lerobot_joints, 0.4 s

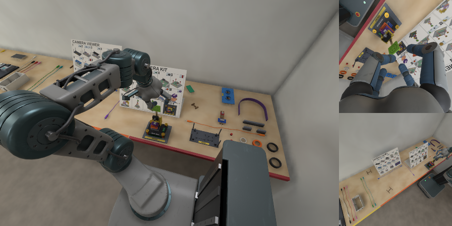R joints 26 77 -26 131 -2 56 -12, 154 -357 262, -6 -34 -94, 4 -94 34, 18, tips 0 -12 158, 51 0 157, 0 26 158, -50 0 158. Torso joints 582. Base. Head -74 50. Camera -39 89 749, 17 -62 -77, -96 -27 0
{"j1.pos": 25.6, "j2.pos": 77.0, "j3.pos": -26.5, "j4.pos": 130.8, "j5.pos": -2.0, "j6.pos": 55.6, "j7.pos": -12.3, "grip.pos": 12, "thumb_x.pos": 0.0, "thumb_y.pos": -11.7, "thumb_z.pos": 157.5, "index_x.pos": 50.9, "index_y.pos": 0.0, "index_z.pos": 157.3, "middle_x.pos": 0.0, "middle_y.pos": 25.8, "middle_z.pos": 157.8, "ring_x.pos": -50.5, "ring_y.pos": 0.0, "ring_z.pos": 157.5, "t1.pos": 582.0, "forward.pos": 0.0, "left.pos": 0.0, "turn_left.pos": 0.0, "pan.pos": -74.4, "tilt.pos": 50.3}

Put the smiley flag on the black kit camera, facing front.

{"j1.pos": 25.7, "j2.pos": 76.8, "j3.pos": -26.6, "j4.pos": 129.5, "j5.pos": -2.0, "j6.pos": 57.2, "j7.pos": -12.3, "grip.pos": 12, "thumb_x.pos": 0.0, "thumb_y.pos": -11.5, "thumb_z.pos": 157.5, "index_x.pos": 51.4, "index_y.pos": 0.0, "index_z.pos": 157.2, "middle_x.pos": 0.0, "middle_y.pos": 25.1, "middle_z.pos": 157.8, "ring_x.pos": -50.8, "ring_y.pos": 0.0, "ring_z.pos": 157.6, "t1.pos": 581.9, "forward.pos": 0.0, "left.pos": 0.0, "turn_left.pos": 0.0, "pan.pos": -74.4, "tilt.pos": 50.3}
